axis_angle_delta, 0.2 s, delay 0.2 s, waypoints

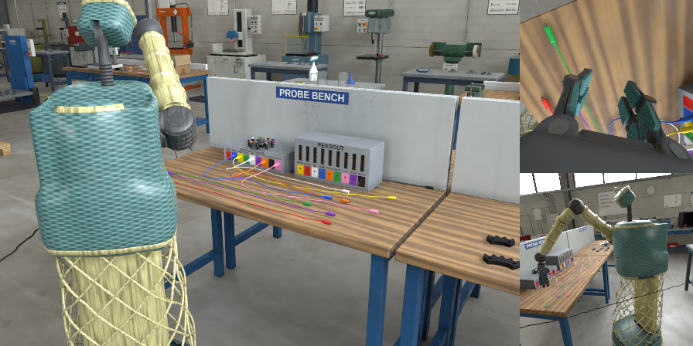R 804 -194 120, 8 1 -100, 22 -97 1, 56. Base. Camera -1618 -339 774, 94 -10 -32, -11 -99 -2

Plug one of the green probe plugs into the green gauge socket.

position: 0.9 8.0 0.0; rotation: 0.04 0.00 1.00 17.7
base: 0.0 0.0 0.1
